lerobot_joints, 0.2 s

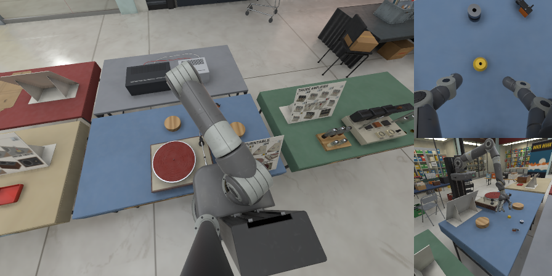R joints -27 65 -16 102 -135 9 -102, 665 62 89, 42 -19 -89, -28 -96 7, 70, tips 0 -48 176, 30 125 157, 0 45 178, -30 122 159. Torso joints 978. Base. Head -10 63. Camera 3 146 1027, 45 -8 -89, -17 -98 0
{"j1.pos": -26.6, "j2.pos": 64.6, "j3.pos": -15.6, "j4.pos": 102.1, "j5.pos": -135.4, "j6.pos": 8.5, "j7.pos": -101.9, "grip.pos": 46, "thumb_x.pos": 0.0, "thumb_y.pos": -48.3, "thumb_z.pos": 176.1, "index_x.pos": 30.3, "index_y.pos": 124.7, "index_z.pos": 156.6, "middle_x.pos": 0.0, "middle_y.pos": 45.3, "middle_z.pos": 177.9, "ring_x.pos": -30.3, "ring_y.pos": 122.1, "ring_z.pos": 159.3, "t1.pos": 978.2, "forward.pos": 0.0, "left.pos": 0.0, "turn_left.pos": 0.0, "pan.pos": -10.1, "tilt.pos": 63.0}

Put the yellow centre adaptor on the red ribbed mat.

{"j1.pos": -19.0, "j2.pos": 64.7, "j3.pos": -8.3, "j4.pos": 102.8, "j5.pos": -147.7, "j6.pos": 17.2, "j7.pos": -102.1, "grip.pos": 46, "thumb_x.pos": 0.0, "thumb_y.pos": -48.7, "thumb_z.pos": 175.7, "index_x.pos": 30.3, "index_y.pos": 124.7, "index_z.pos": 157.2, "middle_x.pos": 0.0, "middle_y.pos": 44.9, "middle_z.pos": 178.0, "ring_x.pos": -30.3, "ring_y.pos": 125.5, "ring_z.pos": 156.1, "t1.pos": 978.6, "forward.pos": 0.0, "left.pos": 0.0, "turn_left.pos": 0.0, "pan.pos": -10.1, "tilt.pos": 63.0}
